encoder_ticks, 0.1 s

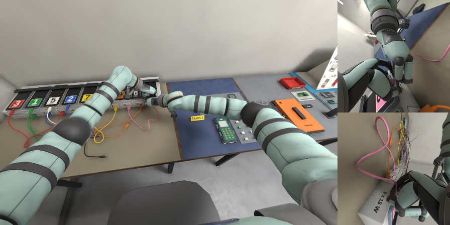R joints 65 36 -70 88 38 -31 -8, 595 3 821, 73 3 -69, 1 100 5, 0, tips 17 35 88, 16 44 90, 6 38 55. L joints 67 15 -33 48 101 -83 -44, 605 3 823, 8 -7 -99, 2 100 -7, 2, tips 15 -28 90, 20 -47 91, 5 -38 52. Torso joints 219. Base. Head -9 46. Camera 152 -12 1331, 57 -10 -82, -15 -99 2
2786,2459,1247,3054,2475,1692,1957,0,17,35,88,16,44,90,6,38,55,2814,2223,1675,2598,3199,1103,1551,2,15,-28,90,20,-47,91,5,-38,52,219,0,0,2048,1951,2568

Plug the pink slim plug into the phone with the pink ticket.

2789,2458,1245,3050,2479,1693,1956,14,14,20,90,13,60,92,6,38,59,2812,2223,1674,2601,3199,1103,1550,0,16,-39,86,18,-37,85,5,-38,52,219,0,0,2048,1951,2568
